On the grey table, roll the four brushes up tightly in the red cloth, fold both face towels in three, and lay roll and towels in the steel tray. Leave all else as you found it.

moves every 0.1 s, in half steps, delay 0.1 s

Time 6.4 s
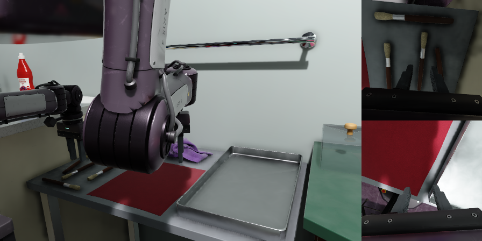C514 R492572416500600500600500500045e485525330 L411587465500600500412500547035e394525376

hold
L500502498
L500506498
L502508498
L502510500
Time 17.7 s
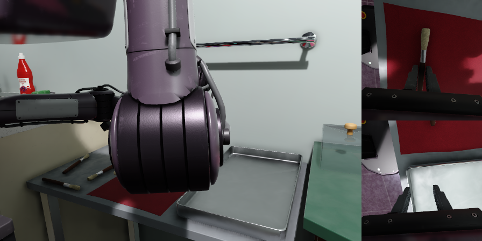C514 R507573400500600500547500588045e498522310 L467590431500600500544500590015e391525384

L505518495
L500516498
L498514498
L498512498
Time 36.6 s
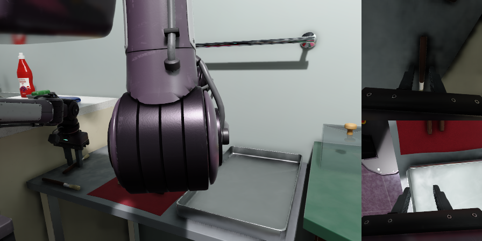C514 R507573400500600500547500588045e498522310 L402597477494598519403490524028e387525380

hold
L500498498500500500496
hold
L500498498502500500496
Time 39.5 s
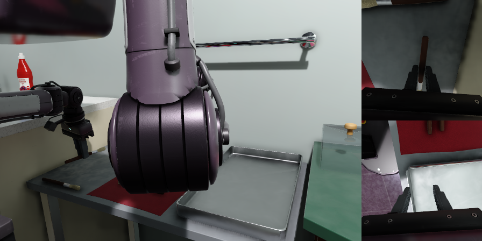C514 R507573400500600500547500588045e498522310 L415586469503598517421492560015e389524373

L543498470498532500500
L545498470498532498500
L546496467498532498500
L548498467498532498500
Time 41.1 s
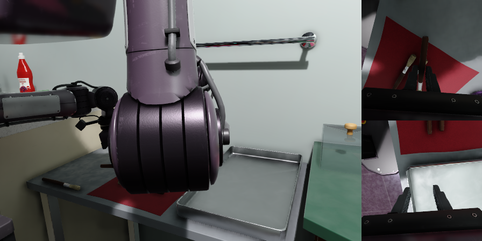C514 R507573400500600500547500588045e498522311 L455586443515599501507498600015e393525372

L528500480498532498500
L525500482498532500500
L521498483498530500500
L519502486498520498500
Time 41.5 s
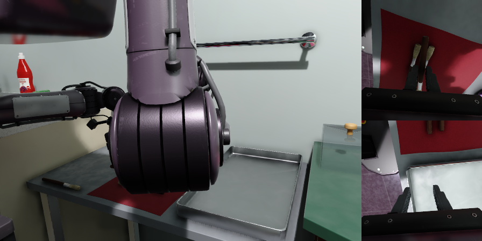C514 R507573400500600500547500588045e498522310 L461586439516599496528499596015e397525374

L518504488500512498500
L516508488500508500500
L512512489500508500500
L508514492500508500500
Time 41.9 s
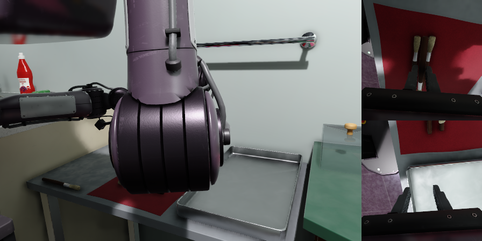C514 R507573400500600500547500588045e498522310 L466587436515599493542500591015e399525376

L505516495500508500500
L502516498
L500514498
L500512498
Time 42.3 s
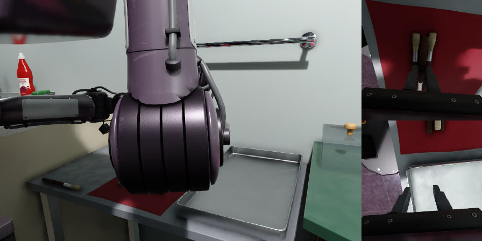C514 R507573400500600500547500588045e498522310 L467591435514599492547500588015e398525378

L500510498
hold
hold
hold
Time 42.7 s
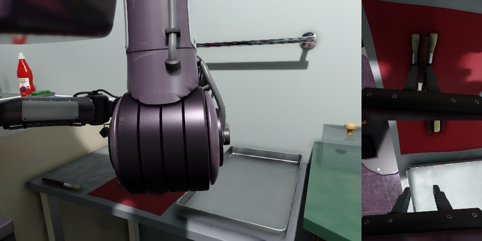C514 R507573400500600500547500588045e498522310 L467593435514599492547500588015e397525379

L498500498500500500510
L498500498500500500509
hold
hold
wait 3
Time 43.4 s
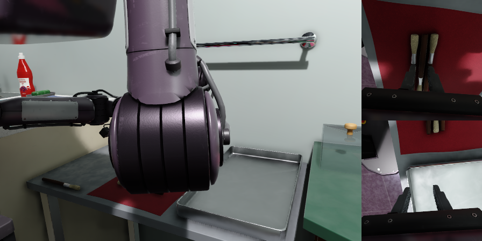C514 R507573400500600500547500588045e498522310 L467593435514599492547500588024e397525379

hold
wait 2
L498492500
L496480501
L494472501
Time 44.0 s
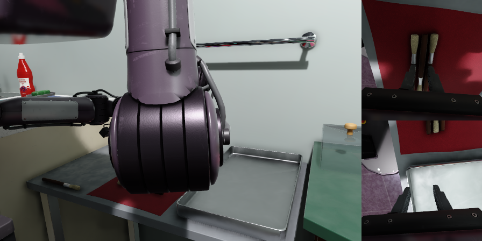C514 R507573400500600500547500588045e498522310 L467593435514599492547500588024e397525379

L492470502
L488476503500500500510
L480490502502500502500
L466498503503500503500
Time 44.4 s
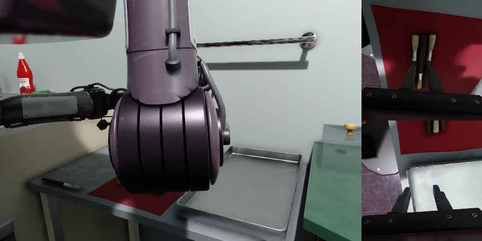C514 R507573400500600500547500588045e498522310 L465587436514599492547500588024e399525376

L452500504503500505500
L440500505503498505500
L429500503501498506500
L421500503501500504500
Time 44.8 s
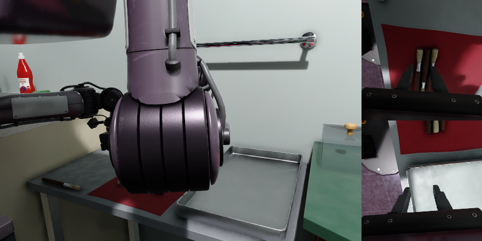C514 R507573400500600500547500588045e498522310 L458587437512599494546500589034e395525373

L415502504503500503500
L411502505503498505500
L411502503503498505500
L413502503503500505500
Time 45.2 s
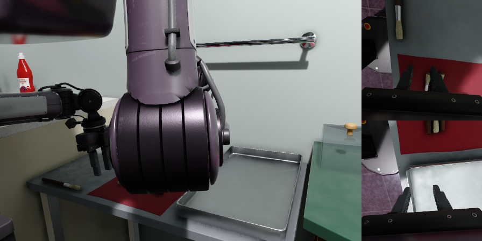C514 R507573399500600500547500588045e498522311 L437587438508600496545500589034e391523366

L415502502503500505500
L421500503501500506500
L429502503501500506500
L441502503503498505500
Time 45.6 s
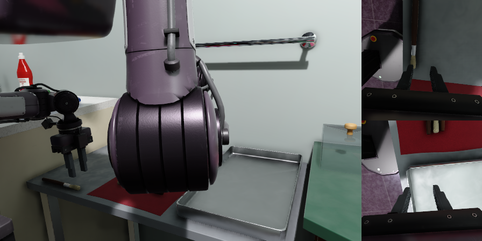C514 R507573400500600500547500588045e498522311 L419588439504600498545500589034e389521360

L453502502503498505500e481492488
L463506500
L473514500
L480520500
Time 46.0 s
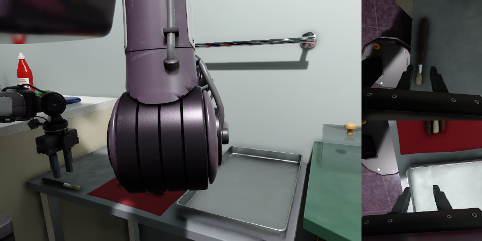C514 R507573400500600500547500588045e498521311 L408589439501600499544500590034e387520358

L485526499
L492526500
L496524499
L500518498
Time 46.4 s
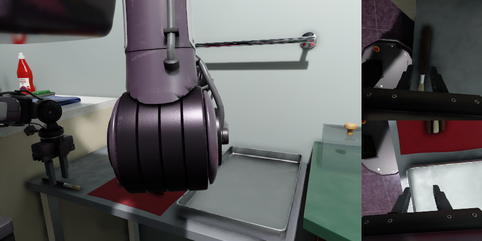C514 R507573400500600500547500588045e497521311 L405594440501600499544500590034e381520360

L500514498
L502510498
hold
hold
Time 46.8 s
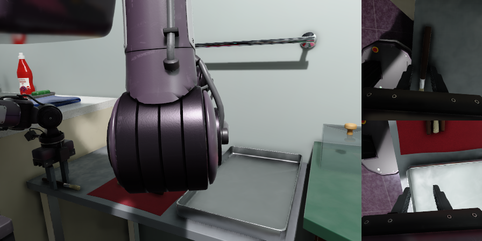C514 R507573400500600500547500588045e497521311 L405598440501600500544500590034e378520361

hold
hold
L500496500500500500496
hold
hold
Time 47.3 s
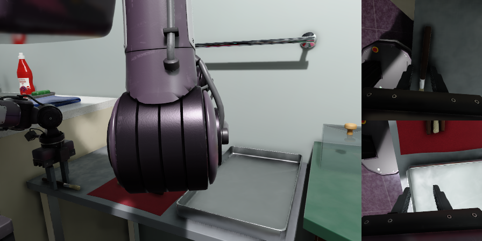C514 R507573400500600500547500588045e498521311 L405598440501600499544500590034e378520361

L500498498
hold
L500498498500500500496
hold
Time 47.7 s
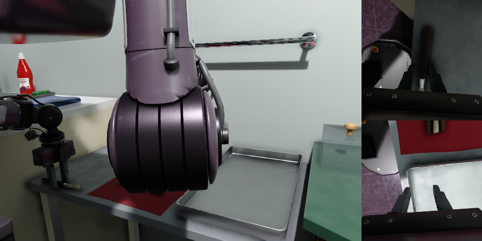C514 R507573400500600500547500588045e498521311 L405597440501600499544500590026e378520361

L500500500502500500496
hold
L500498498500500500496
hold
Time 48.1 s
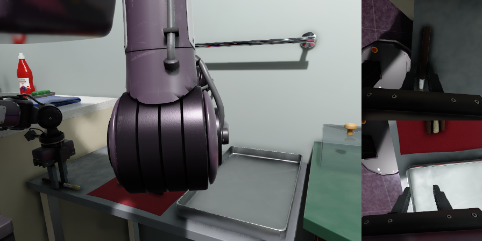C514 R507573400500600500547500588045e498521311 L405597440501600500544500590018e377519361

L500500498500500500496
hold
L500500498500500502496
hold
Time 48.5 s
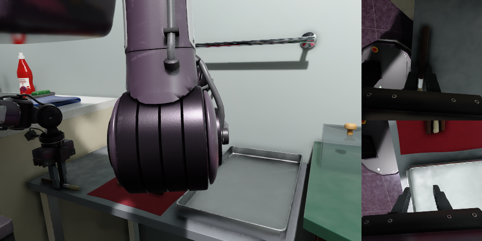C514 R507573400500600500547500588045e498521311 L405597440501600500544500590015e378520361

L500500498500500500496
hold
L500500498500500500505
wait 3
L500498498
L502490498
L503480497
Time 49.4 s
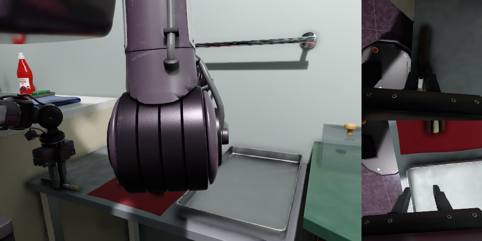C514 R507573400500600500547500588045e497521311 L405597440500600500544500590015e377519361

L505468497
L507460494
L511462494
L513472493
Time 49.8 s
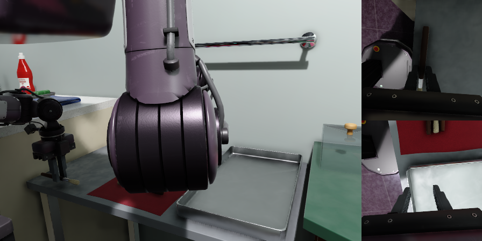C514 R507573400500600500547500588045e498521311 L406591439500600500544500590015e383520358

L521482493
L534490495
L553496497500502500500
L567496500
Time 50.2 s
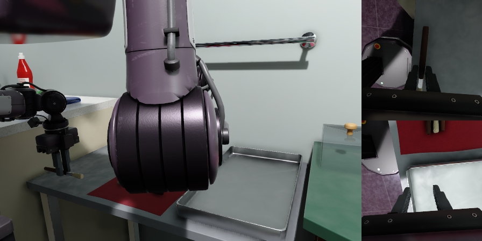C514 R507573400500600500547500588045e498521311 L411587438500600500544500590015e386520357

L582496501
L592496500
L600496501500502498500
L603496502
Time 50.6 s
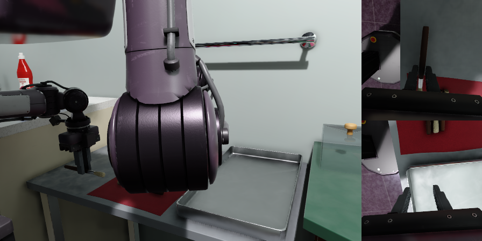C514 R507573400500600500547500588045e498521311 L428586438500600500545500589015e384522365

L603496502
L598496499
L589498497502502500500
L577498498
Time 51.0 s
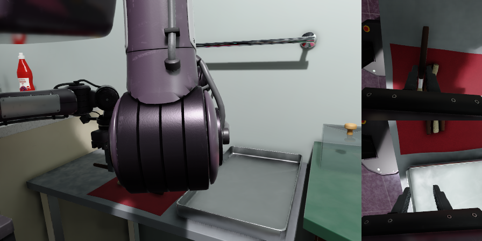C514 R507573400500600500547500588045e498521311 L451586439500600499546500589015e389525377

L560498495
L547498492
L532500489
L522504489
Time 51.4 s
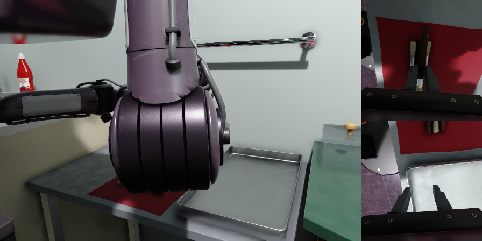C514 R507573400500600500547500588045e498521310 L465586438500600500547500588015e395525385

L516510488
L512514491
L508514492
L505514493
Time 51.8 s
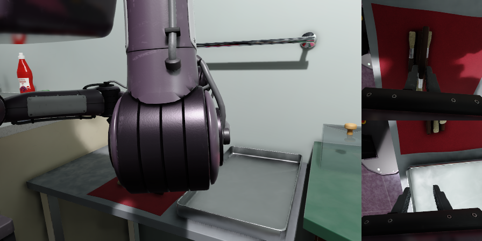C514 R507573399500600500547500588045e498521310 L469588436500600500547500588015e396525387

L501516496
L500516498
L500512500
L498508500
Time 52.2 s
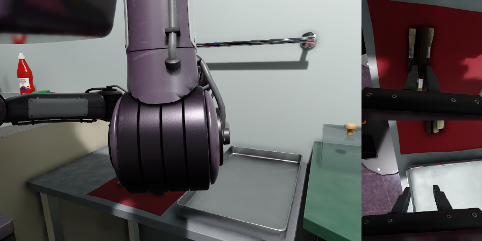C514 R507573400500600500547500588045e498521310 L470591435500600500547500588015e395525389

L498504498
hold
L500500498
hold
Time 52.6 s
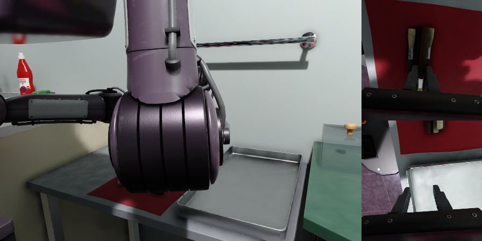C514 R507573400500600500547500588045e498521310 L470593435500600500547500588015e395525389

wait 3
L500500500500500500510
L500500500500500500509
hold
hold
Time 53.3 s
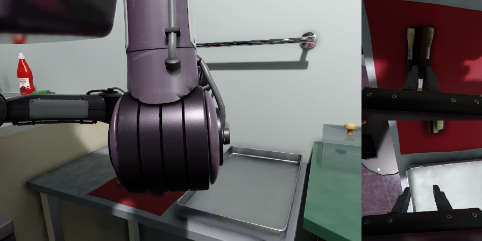C514 R507573400500600500547500588045e498521310 L471593435500600500547500588015e395525389

hold
hold
hold
hold
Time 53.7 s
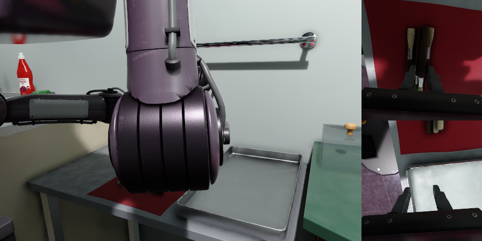C514 R507573400500600500547500588045e498521310 L471593435500600500547500588024e395525389

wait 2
L498498498500500500508
L498492498
L498484500
L500476500
L498472498
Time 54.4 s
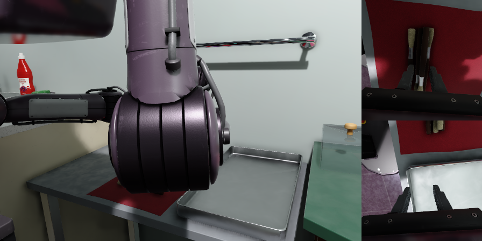C514 R507573400500600500547500588045e498521310 L470591435500600500547500588032e396525389

L490470494
L481472490
L469472488
L463472488
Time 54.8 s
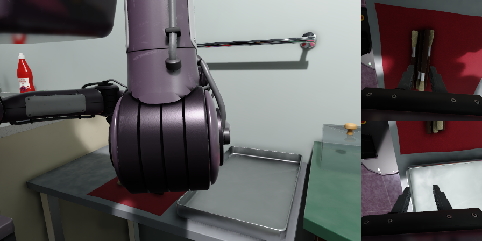C514 R508573400500600500547500588045e498521310 L469585434500600500547500588032e395525385

L474482491
L491494496
hold
hold
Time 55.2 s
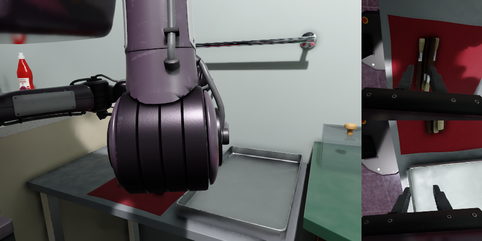C514 R507573399500600500547500588045e498521310 L463582433500600500547500588032e393525380

hold
hold
L497500497
L493502495
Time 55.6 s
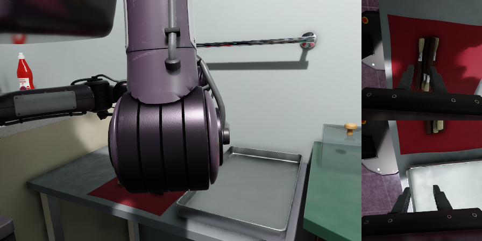C514 R507573400500600500547500588045e498521311 L463582433500600500547500588032e393525380

L484506493
L477510489498500498500e476498483
L472512486e468496474
L466510483e464494475
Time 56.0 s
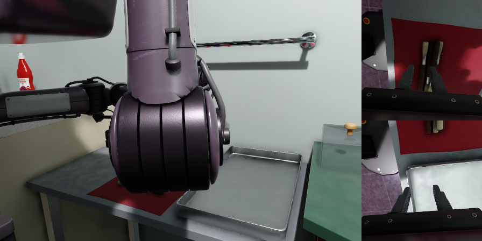C514 R507573400500600500547500588045e498521310 L460583431501600499547501588032e390525378

L459510482e462492476
L455510483e462490474
L453508482e462488476
L455506481e465488479
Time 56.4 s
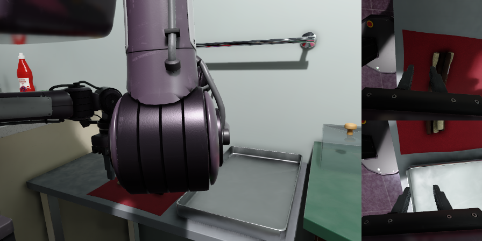C514 R507573400500600500547500588045e498522311 L451586427501600499547501588032e382523372

L460504484502500502500
L466502487
L477500491
L489500496
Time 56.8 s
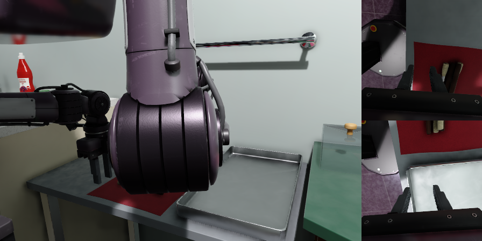C514 R507573399500600500547500588045e498522311 L444587424500600500547500588032e375521367

hold
L498500498
hold
hold
R472506502500500500486 L500502498
